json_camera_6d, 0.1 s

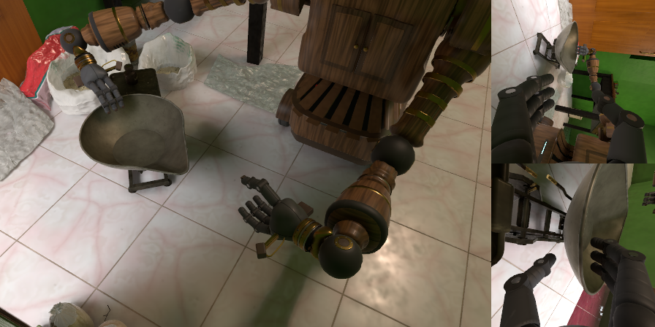R -414 -170 1100, 48 87 9, 41 -14 -90, 55, tips 0 -37 145, 23 35 147, 0 36 147, -23 36 146. L 9 68 767, -68 -42 60, -12 -74 -66, 59, tips 0 39 145, 23 -38 146, 0 -37 147, -23 -38 146. Camera 967, 4 -63 -77
{"right": {"position": [-0.414, -0.170, 1.100], "rotation": [0.777, -0.468, 0.422, 0.408, -0.136, -0.903], "gripper": 0.055, "thumb": [0.000, -0.037, 0.145], "index": [0.023, 0.035, 0.147], "middle": [0.000, 0.036, 0.147], "ring": [-0.023, 0.036, 0.146]}, "left": {"position": [0.009, 0.068, 0.767], "rotation": [-0.719, 0.525, -0.455, -0.122, -0.740, -0.661], "gripper": 0.059, "thumb": [0.000, 0.039, 0.145], "index": [0.023, -0.038, 0.146], "middle": [0.000, -0.037, 0.147], "ring": [-0.023, -0.038, 0.146]}}

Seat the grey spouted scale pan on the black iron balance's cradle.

{"right": {"position": [-0.428, -0.209, 1.081], "rotation": [0.777, -0.468, 0.422, 0.408, -0.137, -0.903], "gripper": 0.056, "thumb": [0.000, -0.038, 0.145], "index": [0.023, 0.035, 0.147], "middle": [0.000, 0.036, 0.146], "ring": [-0.023, 0.036, 0.146]}, "left": {"position": [0.009, 0.068, 0.767], "rotation": [-0.719, 0.525, -0.455, -0.122, -0.740, -0.661], "gripper": 0.060, "thumb": [0.000, 0.039, 0.145], "index": [0.023, -0.038, 0.146], "middle": [0.000, -0.038, 0.147], "ring": [-0.023, -0.038, 0.146]}}
